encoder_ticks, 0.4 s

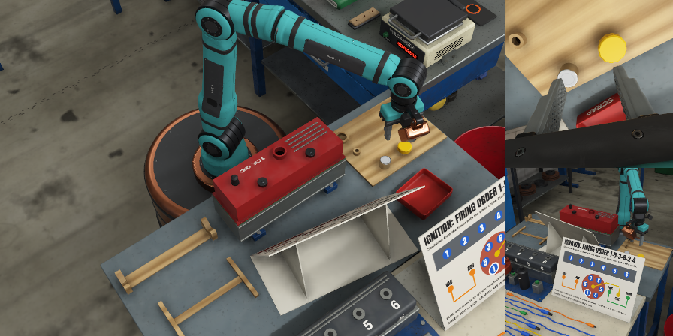R joints -26 2 96 0 81 46, 623 268 117, 0 0 -100, 34 94 0, 52. Camera 1324 -680 1553, -49 31 -81, 61 79 -7
1757,2075,3144,2046,2969,2569,52

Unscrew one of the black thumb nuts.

1829,2021,3127,2047,3041,2708,46
